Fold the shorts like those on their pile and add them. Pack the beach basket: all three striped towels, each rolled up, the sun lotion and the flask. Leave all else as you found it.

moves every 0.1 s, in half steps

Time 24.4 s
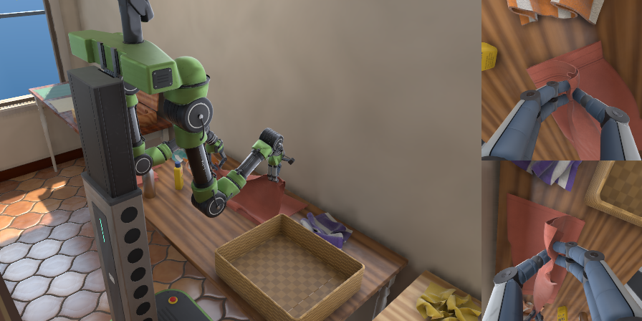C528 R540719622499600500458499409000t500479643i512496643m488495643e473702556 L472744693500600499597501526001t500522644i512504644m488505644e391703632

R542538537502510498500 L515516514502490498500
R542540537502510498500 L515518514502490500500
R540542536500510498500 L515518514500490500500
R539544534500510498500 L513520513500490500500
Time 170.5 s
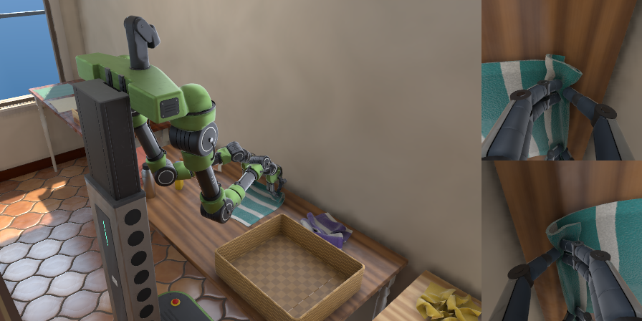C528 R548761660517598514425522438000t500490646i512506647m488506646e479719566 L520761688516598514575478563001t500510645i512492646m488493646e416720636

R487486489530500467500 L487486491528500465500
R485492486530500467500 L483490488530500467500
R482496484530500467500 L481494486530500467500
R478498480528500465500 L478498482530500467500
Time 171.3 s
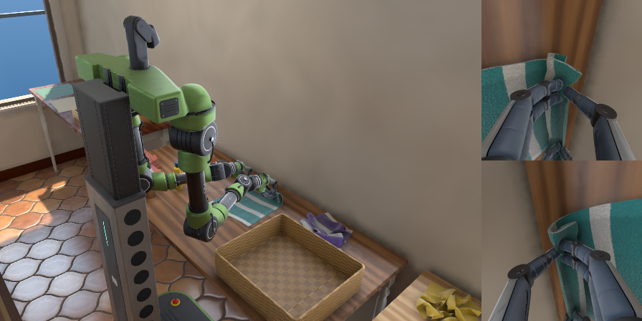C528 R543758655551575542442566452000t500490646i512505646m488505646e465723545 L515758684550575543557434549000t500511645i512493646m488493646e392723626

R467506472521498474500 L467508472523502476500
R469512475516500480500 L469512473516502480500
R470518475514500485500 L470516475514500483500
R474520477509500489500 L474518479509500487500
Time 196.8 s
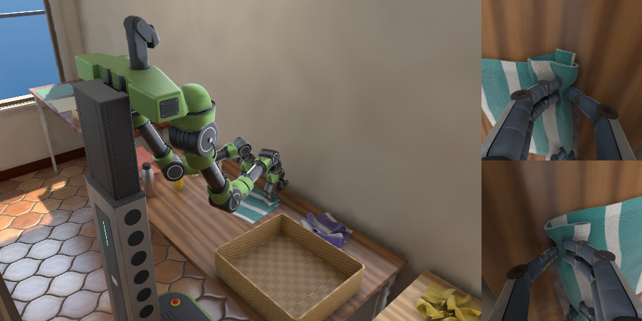C528 R542764654488599490424484437006t500487647i512512648m488509648e488713577 L511765681487599490575517564007t500515647i512490648m488491648e427716641

Rt500513494i500489495m500491495 Lt500479490i500518492m500516492
R498500498t500522489i500482492m500484492 Lt500473485i500523489m500521489
Rt500526485i500478489m500480490
Ri500479490
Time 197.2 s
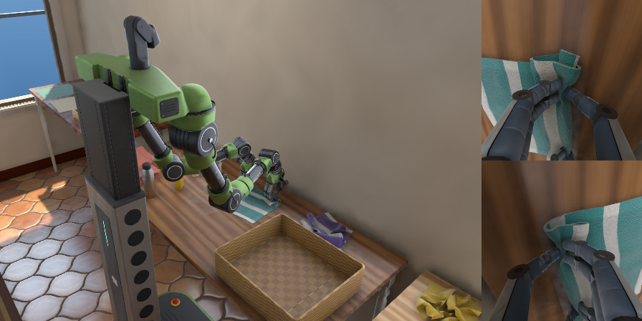C528 R542764654488599490424484437000t500491645i512510646m488507646e488713577 L511765681488599490575516564002t500512645i512493647m488492647e426716641

Rt500523487
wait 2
R498496498505500494500 L498496498505500494500
R498492498511500487500 L496492498511500487500
R496484496518500478500 L494486495518500478500
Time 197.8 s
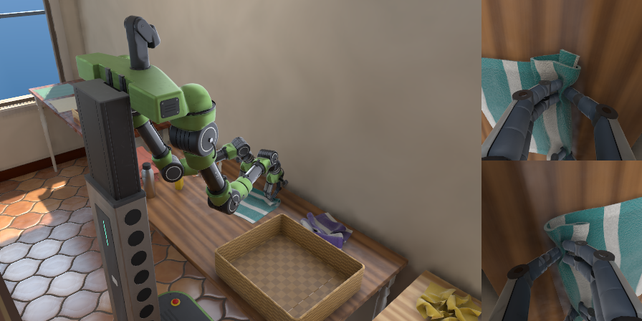C528 R542764654490599492424487436000t500491645i512510646m488507646e486714576 L512764681490599491576513564002t500512645i512493647m488492647e425716640

R495480493525500470500 L492480495525500470500
R491476491528500467500 L491476493528500467500
R489476491530500465500 L489476491530500465500
R487476491530500465500 L487476489530500465500i500520490
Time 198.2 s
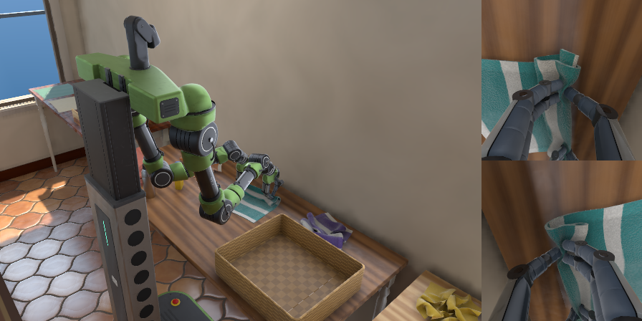C528 R541760654509599508424512436000t500491645i512509646m488507646e479719566 L511760681509599508576488564002t500512645i512494647m488493646e414720635

R487478489530500465500 L485478488530500465500
R485480486530500465500 L481480486530500465500
R484484484530500465500 L480484484530500465500
R480488482530500463500 L476488481530500465500
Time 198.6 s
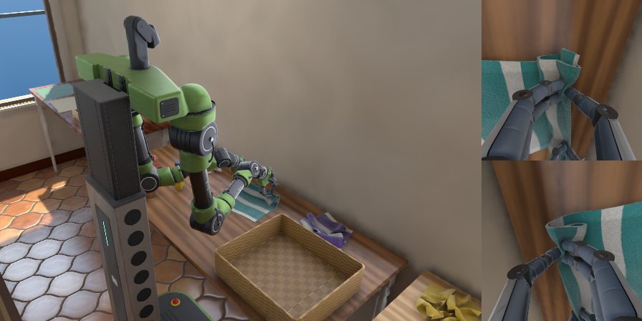C528 R540757652528593524429537441000t500491645i512509646m488507646e471722554 L509757679528593524571463560002t500512646i512494647m488493646e400723629

R478494480530502463500 L474492479530500463500
R474496477530500463500 L470496477530500463500
R470498475530500465500 L467500474530500463500t500474486
R467502472530500465500 L465502472532500465500
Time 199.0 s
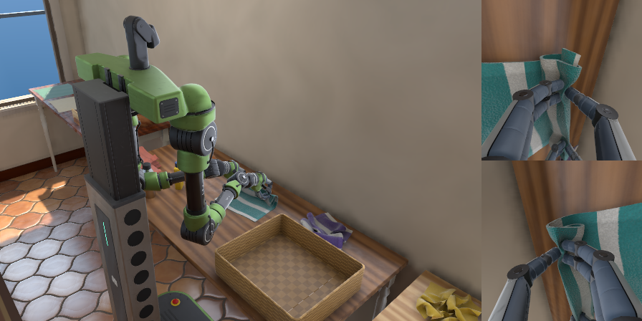C528 R537756650544582537437558448000t500491645i512509646m488506645e464723542 L505756676544582537562443554002t500513646i512495646m488494646e386723625

R467504470528500465500 L463504470530502467500
R467508470523500470500 L465508468525502470500
R469512473521500476500 L465512470521502476500
R470520475516500480500 L467518472516500480500
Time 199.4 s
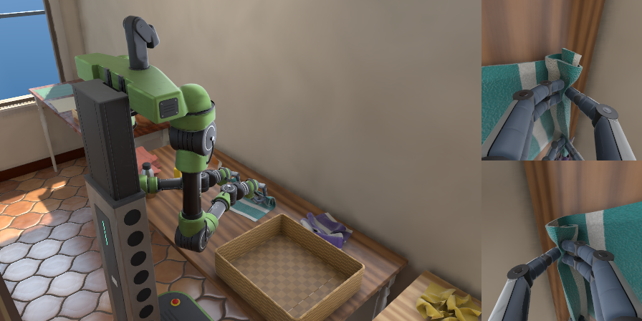C528 R531757645557567548449574457000t500491645i512508646m488506645e460722531 L500757672556567548551426543002t500513646i512495646m488494646e375721623

R474526477514500483500 L469526475514500483500
R478528480511500487500m500483492 L474528479512500485500
R484524484509500491500 L480524484509500489500
R491516489 L487516491
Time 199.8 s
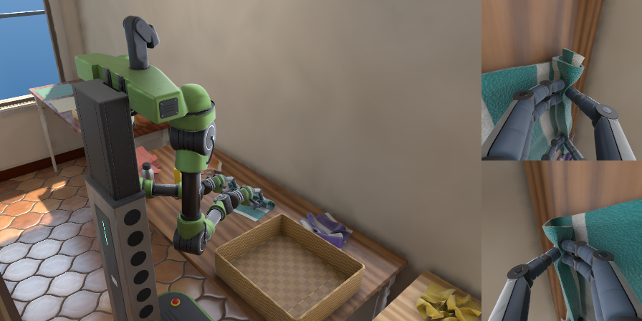C528 R527761642562558553455581462000t500491645i512508646m488506645e459722527 L495761668562558552545419538002t500513646i512495646m488494646e370720624

hold
R498502498502502498500
hold
hold
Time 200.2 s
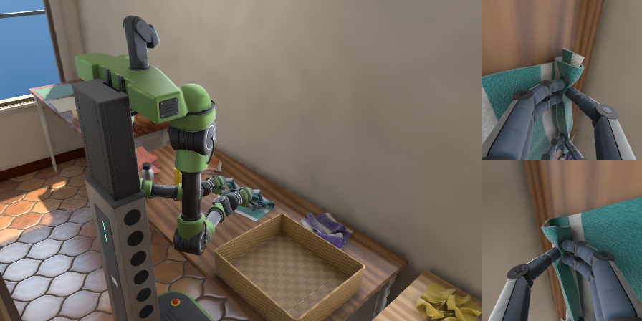C528 R527762642563557553456582463000t500491645i512508646m488506645e459722526 L495762667563558553544418537002t500513646i512495646m488494646e370720624

hold
R499500492 L495498493
R496500485 L493498487
R494500481 L490498483
R492498481 L490498483
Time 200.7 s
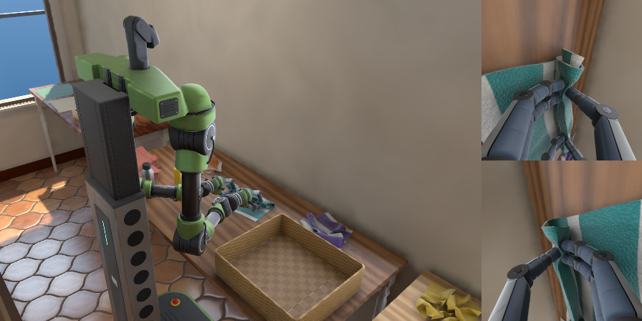C528 R526762640563557553456582463000t500491645i512508646m488506645e459721525 L494762666563558552544418537002t500513646i512495646m488494646e369720625

R494498485
hold
L498500498
hold
hold
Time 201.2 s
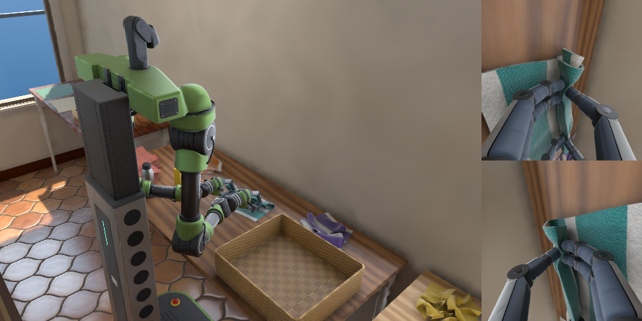C528 R525762639563557553456582464000t500491645i512508646m488506645e458721523 L494762664563558552544418537002t500513646i512495646m488494646e368720626

L498498500
hold
R500498498496500504500t500521489i500484493m500485493 L498498500498500504500t500476487i500516492m500515493
R500498496489500513500t500510495i500493497m500494497 L496498498489498513500t500486493i500505496m500506497
R498498496482500520500t500498499i500503500m500505500 L496496498482498520500t500498498i500494500m500495500
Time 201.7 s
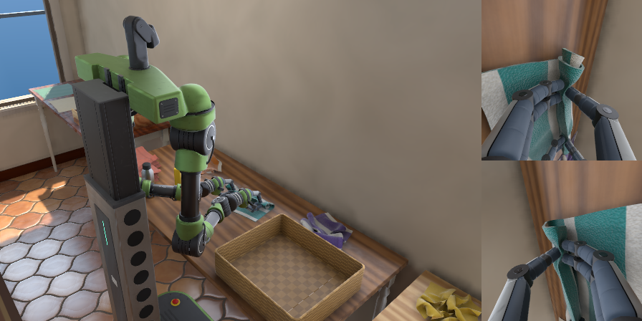C528 R525762639561560552454580462000t500491645i512508646m488506645e458721523 L493762664561560552546420539002t500514646i512495646m488494646e368720625

R498496496479500526500t500493500i500507500m500508501 L494496495479500524500t500502499i500490501m500491501
R496496496477500528500i500506500m500509501 L494496495477500526500t500503500i500490501m500492501
R496496498477500528500t500495501i500505500m500507501 L496496496477502528500t500503500i500493501m500494500
R494496497477500528500t500498501i500502501m500503501 L496496496477500528500i500497500m500497500
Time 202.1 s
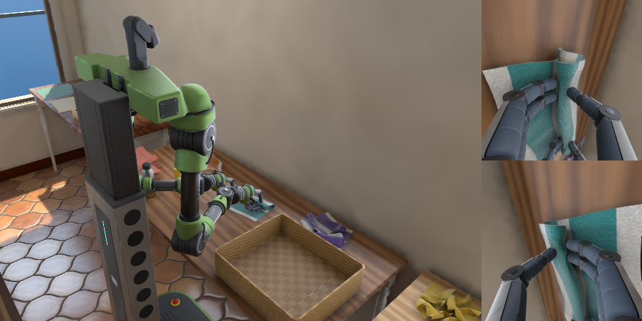C528 R525762638552574543443567453014t500484645i512515646m488515646e458721525 L492762664551574544556433548015t500516645i512484647m488485647e369720625

R494496497477500528500i500500501m500500501 L498496496477502528500t500501500i500501500m500500499
R494498497481498524500t500503499i500498499m500498499 L496496496482502522500t500499500m500501500
Rt500507497i500495498m500494498 L498496496486502515500t500497499i500502499m500502499
R496498500t500508497i500494498m500494498 Lt500494498i500504499m500504499
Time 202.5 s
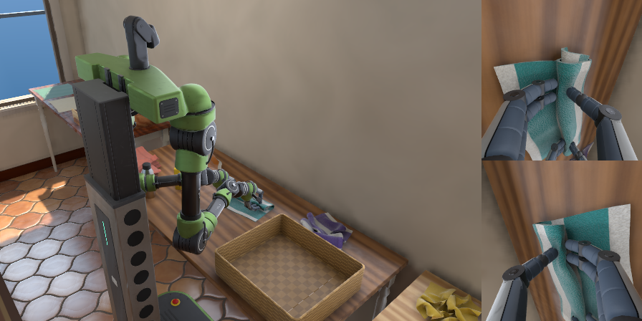C528 R524762637540585535435553446009t500487644i512513646m488513646e459722528 L492762663541585534565447555013t500515645i512485646m488485646e372721624

R496498500498500502500t500504499i500497499m500496499 L498498498t500492497i500506498m500506498
Rt500501500i500499500m500498500 Lt500495498i500504499
Rt500499501 Lt500498500m500502500
Rt500499501i500501501m500500501 Lt500501501m500500501
Rt500499501 Lt500502501i500499500m500499501
